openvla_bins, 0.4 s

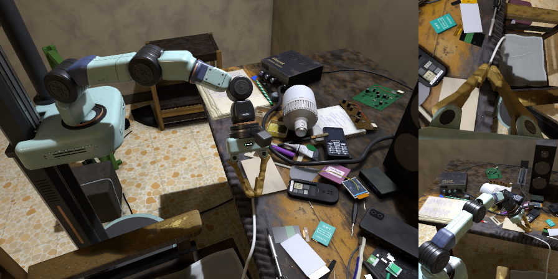R 97 113 636, 14 99 2, -99 14 -3, 0. Camera 548, -8 -77 -64

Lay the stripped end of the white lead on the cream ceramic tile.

128 130 126 126 128 128 16
